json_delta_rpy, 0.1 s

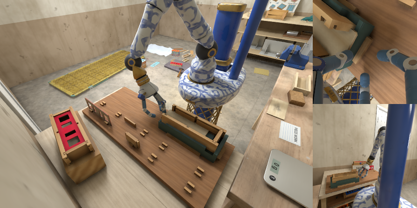R 435 -14 66, -1 58 -82, 0 -82 -58, 46, tips 0 -31 147, 27 16 146, -27 15 147. Base. Camera 824 308 544, -57 -50 -65, -65 76 -1

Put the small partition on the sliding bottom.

{"arm": {"position": {"x": 0.6, "y": 0.8, "z": 0.0}}}
